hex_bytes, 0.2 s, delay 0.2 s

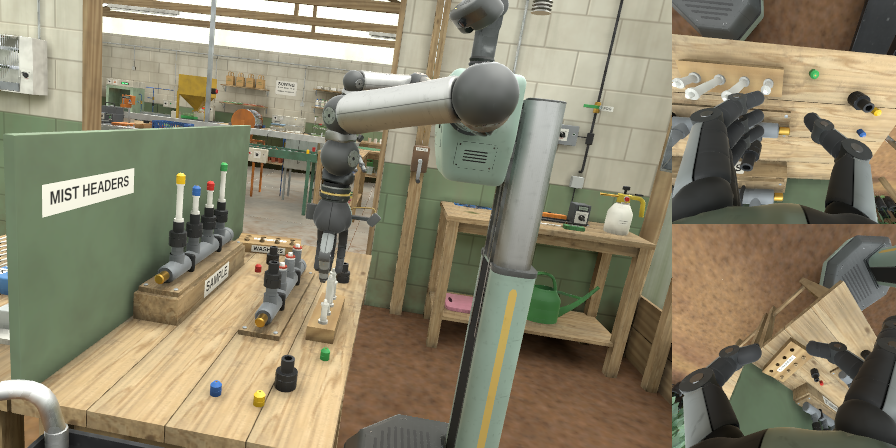R 36 201 1795, -1 100 -1, 70 0 -72, 47, tips 0 -33 129, 23 103 129, 0 31 130, -23 103 129. L 18 317 962, 0 100 0, -12 0 -99, 47, tips 0 33 145, 23 -31 147, 0 -32 147, -23 -31 147. Base. Camera 483, 3 22 97, 99 -12 0

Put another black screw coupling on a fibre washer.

7DC80C7F9800800800A0B8008008008008008008008008008008008007F482081280A804800A04800800800800800800800800800800800800809816804
